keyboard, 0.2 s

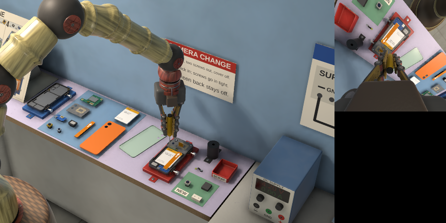R 8 1175 1382, 0 100 0, -99 0 -17, 15. Camera 1280, 0 62 78, 100 0 0

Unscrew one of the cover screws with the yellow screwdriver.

> e1 x15
